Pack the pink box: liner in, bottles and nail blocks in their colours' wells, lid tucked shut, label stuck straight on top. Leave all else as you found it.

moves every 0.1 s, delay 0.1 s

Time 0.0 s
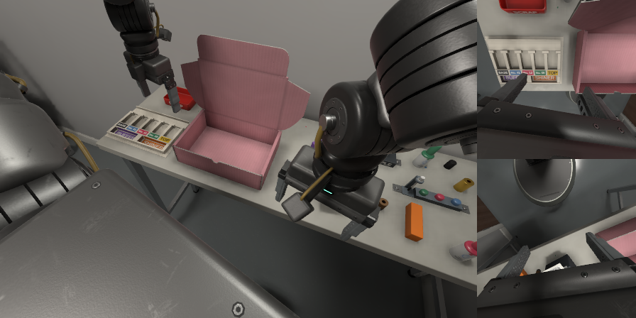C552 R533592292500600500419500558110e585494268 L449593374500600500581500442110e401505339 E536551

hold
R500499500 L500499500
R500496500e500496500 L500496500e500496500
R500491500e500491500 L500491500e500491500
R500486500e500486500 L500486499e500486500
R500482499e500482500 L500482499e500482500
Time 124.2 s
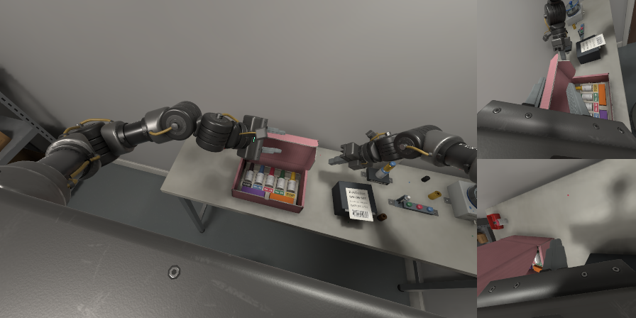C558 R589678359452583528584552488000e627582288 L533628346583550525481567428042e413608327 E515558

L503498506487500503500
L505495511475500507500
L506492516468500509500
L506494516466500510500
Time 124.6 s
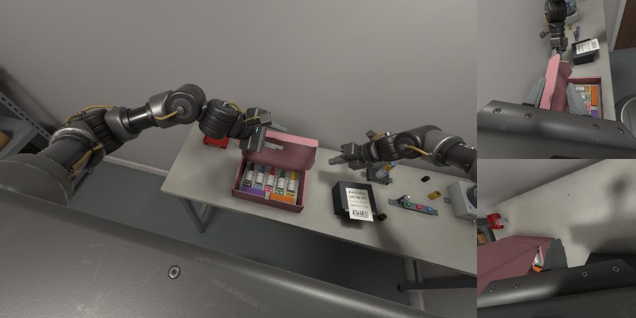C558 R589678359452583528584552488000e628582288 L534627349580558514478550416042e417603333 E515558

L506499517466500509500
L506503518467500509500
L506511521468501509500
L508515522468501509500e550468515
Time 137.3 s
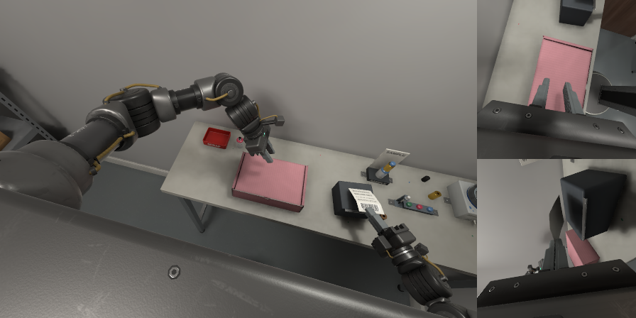C558 R602667309474520595497598479000e646603218 L530660353548586487475500403028e440594341 E515558

R453491518503501497500
R442492522503501498500
R439496523503502498500
R437500523502503499500e463539524
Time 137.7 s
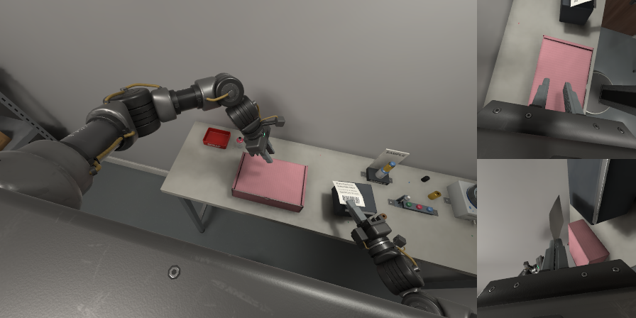C558 R583664317476517596500599483000e637615226 L530660353548587488475500403028e440594341 E515558

R437501523
R437501524500502500500
R437499523499503501500
R437496523499504501500e447531524
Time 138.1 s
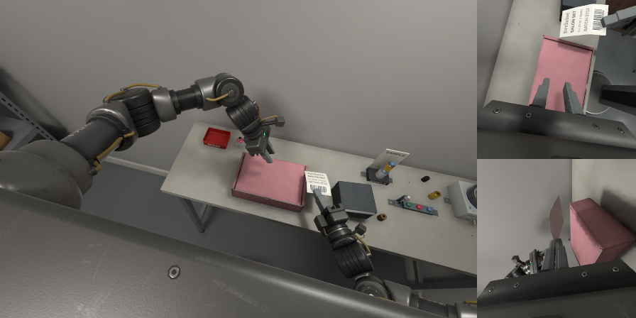C558 R558665326479516597500599484000e619629235 L530660353548587488475500403028e440594341 E515558

R438494522499504501500e445527525
R441499520498504502500e443524522
R450507517497504502500e446519516
R467514511497503502500
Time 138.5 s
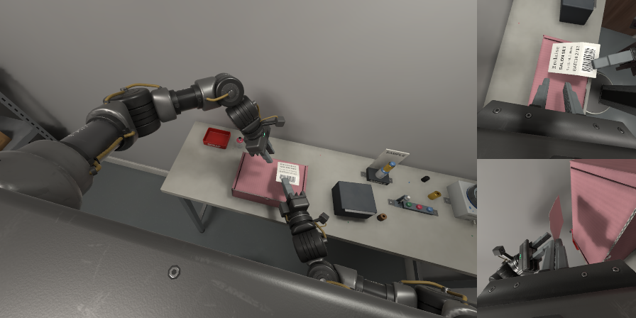C558 R537663334484517597498598483000e603637242 L530660353548587488475500403028e440594341 E515558

R483517505498503502500
R496514501
hold
hold
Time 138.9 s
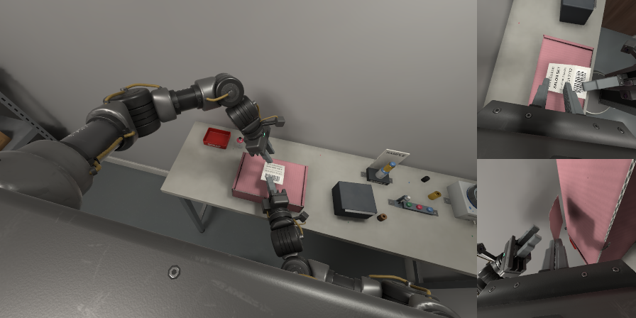C558 R528669337487519597495598480000e591641244 L530660353548587488475500403028e441594341 E515558

R500499500
hold
hold
R500506499
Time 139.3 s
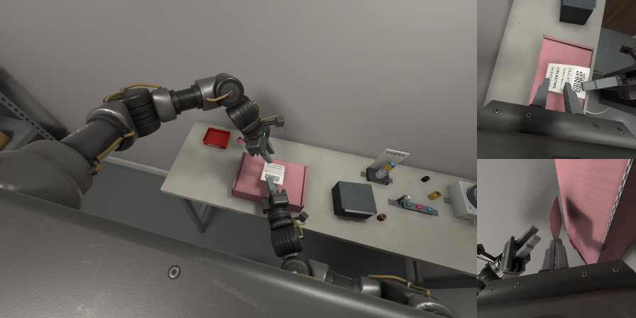C558 R528669337487519597494598480000e591641244 L530660353548587488475500403028e440594341 E515558

R501513499 L501501499
R500516498 L504508499
R500515498 L508518498500500499500
R499515498500499499500 L513530496
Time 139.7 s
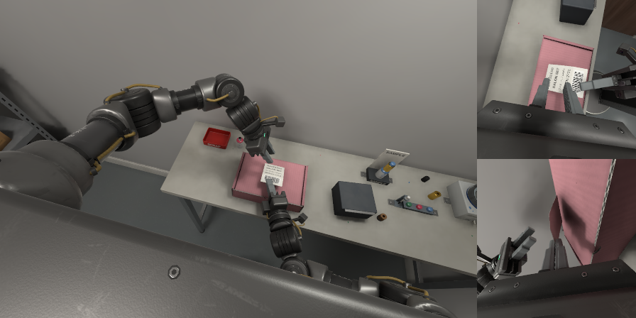C558 R528673337487519597494598480000e589642244 L531661353548587488475500403028e441594341 E515558

R500515498 L515537495
R500513498 L513536496
R500511498 L507531498500500500500
L502524500
